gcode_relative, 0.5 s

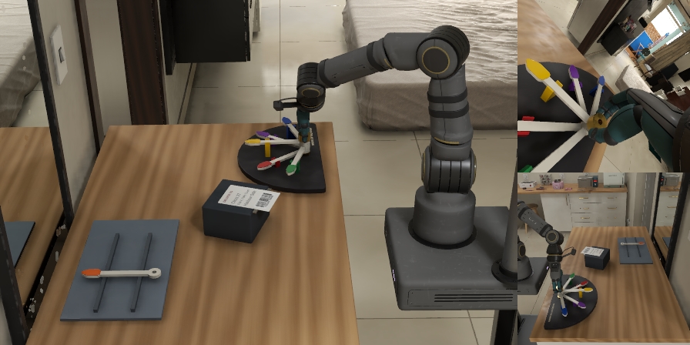R 359 -249 908, -1 1 -100, 3 -100 -1, 23, tips 14 21 105, 20 57 105, 6 56 105. Base. Camera 398 1547 1852, 4 -86 -50, -100 -2 -3

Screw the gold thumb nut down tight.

G91 G1 X0.4 Y1.1 Z0.5 A-0.4 B0.2 C-44.1 S8.2
M100 (thumb) -1.3 -6.0 1.6
M100 (index) 0.3 2.6 0.1
M100 (middle) 0.2 2.4 1.2
